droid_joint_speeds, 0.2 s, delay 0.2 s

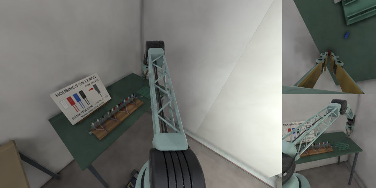R joints 49 72 48 7 46 155, 806 -843 41, 23 -12 -97, 47 88 0, 10. Torso joints 181. Camera 35 144 820, 49 -58 -65, -76 -64 0

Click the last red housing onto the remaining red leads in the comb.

[-0.06, -0.23, 0.50, 0.21, -0.04, -1.15, 1.00, 0.000]
